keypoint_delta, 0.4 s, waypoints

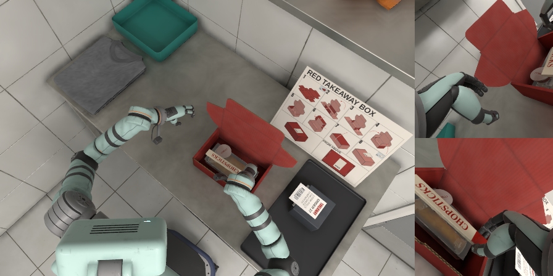R 151 1068 310, 0 100 -1, 61 0 79, 21, tips 13 21 105, 17 54 106, 4 55 105. L -71 1005 510, 29 94 17, -81 34 -48, 43, tips 12 -11 104, 18 -67 105, 4 -67 105. Base. Camera 1185, 1 92 40, 100 -1 0

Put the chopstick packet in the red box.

R501520502509501511492501488t501513497i500490497m500496499 Lt500500500i500500500m500500500 B500500500
